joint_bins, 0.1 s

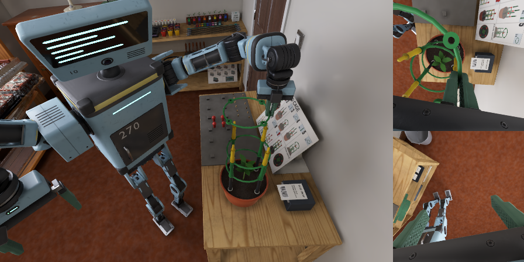R joints -6 135 29 94 134 -94 23, 374 -375 559, 3 0 -100, 0 -100 0, 110. L joints 121 42 -96 76 -74 105 -20, 501 311 471, -1 0 -100, 82 57 -1, 6. Torso joints 521. Base. Camera 730 -242 973, -53 45 -72, 71 70 -9

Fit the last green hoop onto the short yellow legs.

128 128 128 128 128 128 128 255 125 116 128 113 126 127 123 0 128 128 128 128
